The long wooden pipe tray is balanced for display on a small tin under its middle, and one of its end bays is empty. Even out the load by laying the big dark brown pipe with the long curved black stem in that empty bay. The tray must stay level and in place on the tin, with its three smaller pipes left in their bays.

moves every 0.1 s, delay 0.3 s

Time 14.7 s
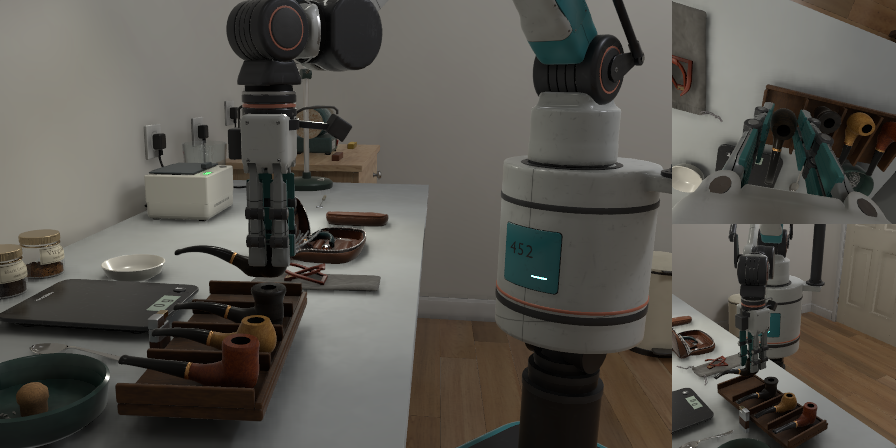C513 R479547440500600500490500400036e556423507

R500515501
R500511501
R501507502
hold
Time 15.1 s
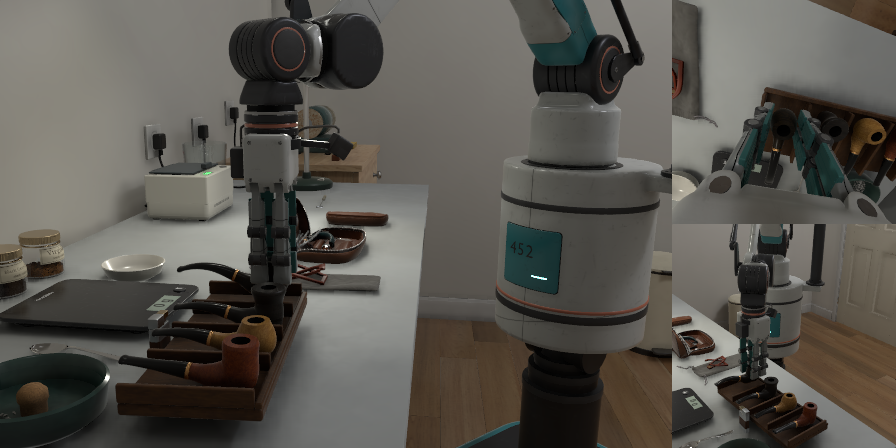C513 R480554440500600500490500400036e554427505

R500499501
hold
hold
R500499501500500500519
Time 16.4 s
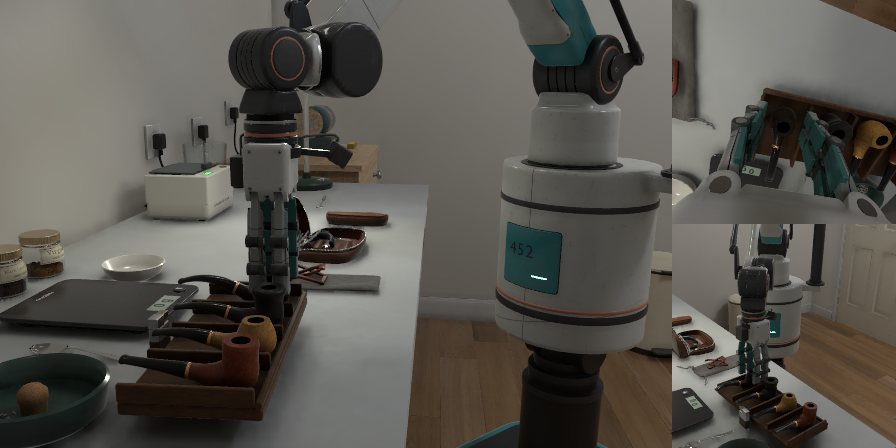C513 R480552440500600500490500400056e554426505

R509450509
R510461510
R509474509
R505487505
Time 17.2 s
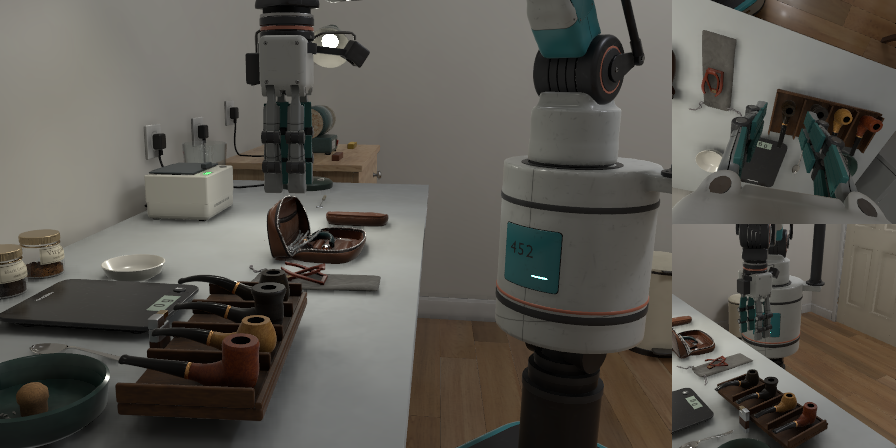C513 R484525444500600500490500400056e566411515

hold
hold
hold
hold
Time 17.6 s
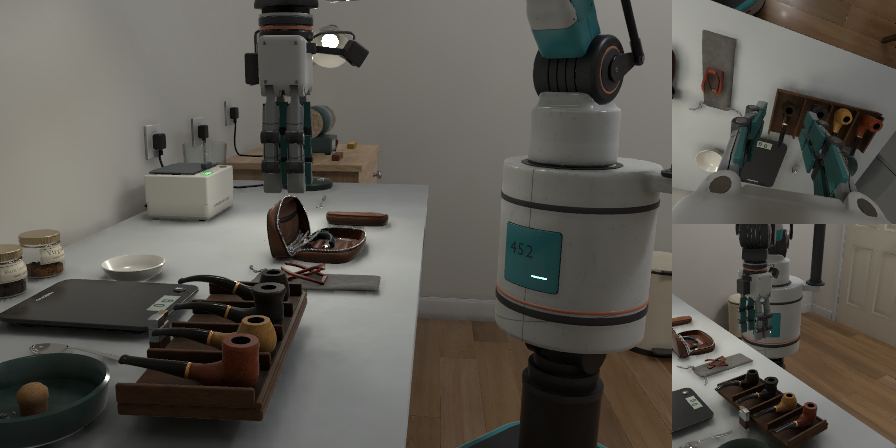C513 R484525444500600500490500400056e566411515

hold
hold
hold
hold
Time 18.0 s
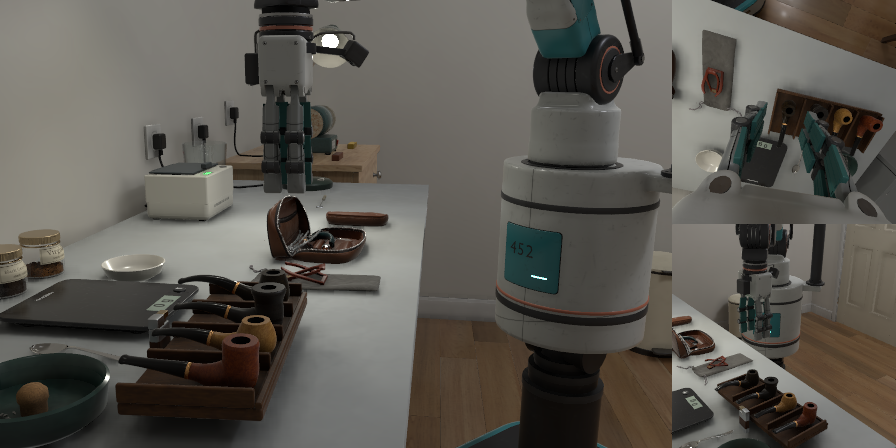C513 R484525444500600500490500400056e566411515

done
